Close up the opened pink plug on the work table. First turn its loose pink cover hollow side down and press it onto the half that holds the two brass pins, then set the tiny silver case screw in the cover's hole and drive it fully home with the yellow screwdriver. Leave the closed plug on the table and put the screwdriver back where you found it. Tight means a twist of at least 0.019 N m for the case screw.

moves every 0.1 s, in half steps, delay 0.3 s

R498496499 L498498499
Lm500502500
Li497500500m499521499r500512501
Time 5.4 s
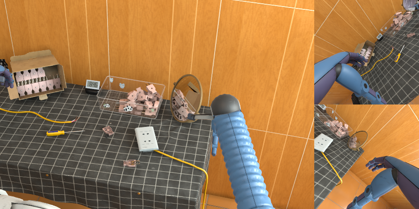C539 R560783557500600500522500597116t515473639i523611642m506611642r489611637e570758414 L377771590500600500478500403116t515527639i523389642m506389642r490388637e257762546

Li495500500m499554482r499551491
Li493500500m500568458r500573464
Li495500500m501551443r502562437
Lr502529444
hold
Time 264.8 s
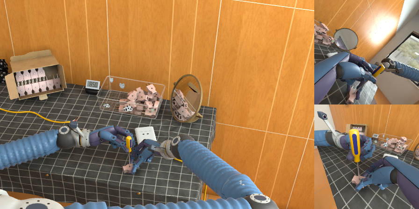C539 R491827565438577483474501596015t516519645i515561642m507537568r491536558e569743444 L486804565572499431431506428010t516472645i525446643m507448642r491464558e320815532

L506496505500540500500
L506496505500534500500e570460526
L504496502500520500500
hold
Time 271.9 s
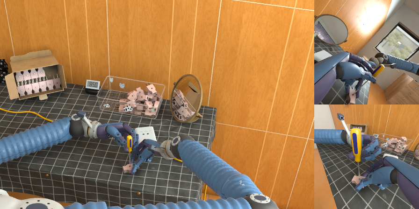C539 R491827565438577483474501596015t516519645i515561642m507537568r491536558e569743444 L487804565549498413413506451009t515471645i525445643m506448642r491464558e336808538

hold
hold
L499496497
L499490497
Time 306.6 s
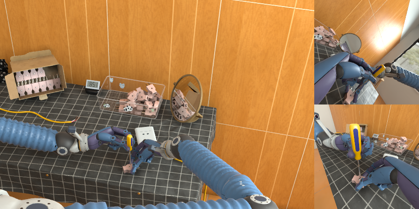C539 R491827565438577483474500596015t517519645i515562642m507537567r491532559e570743444 L487802565585495447447506415009t516472644i522446643m507448642r491471561e315769562

L496498489500472500500
L498496490500470500500
L498498490500470500500
L498498486501454498500e524552472
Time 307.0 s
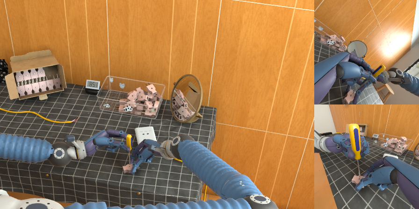C539 R491827565438577483474501596015t517519645i515561642m507537567r491532559e569743444 L486802564594495466467507406009t516472644i522446643m507448642r491471561e310786554

L498496481501434498500e546590449
L499500478498426499500e569596442
L502496481498432499500e584582444
L502498486500452500500e570558455
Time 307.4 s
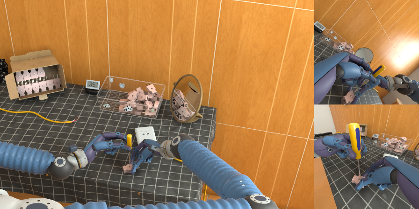C539 R491827565438577483474501596015t517519645i515561642m507537567r491532559e569743444 L486802564600495494495507400009t516472644i522446643m507448642r491471561e312788553

L501500494501476498500e539530474
L498500499
hold
L499498497
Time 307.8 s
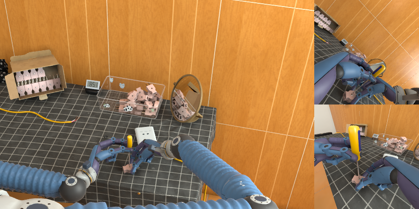C539 R491827565438577483474500596015t517519645i515561642m507537567r491532559e569743444 L486803563595496532533506406009t516472644i522446643m507448642r491471561e325804542

hold
hold
hold
hold
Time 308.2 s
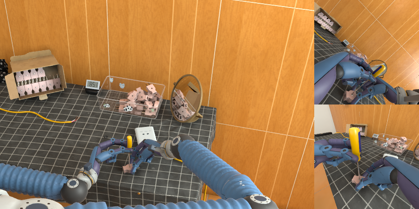C539 R491827565438577483474501596015t517519645i515561642m507537567r491532559e569743444 L486803563593495536536506407009t516472644i522446643m507448642r491471561e326806541

L499496497
L500496496
L499498497
L498500499
L498502499
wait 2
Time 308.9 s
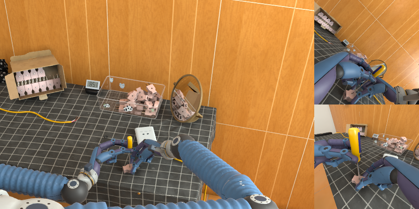C539 R491827565438577483474501596015t517519645i515561642m507537567r491532559e569743444 L486803562593495536536506407009t516472644i522446643m507448642r491471561e327806540

L498500499
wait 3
L496500503500514500500
L495500506500528500500
L493500510500534500500e458458533
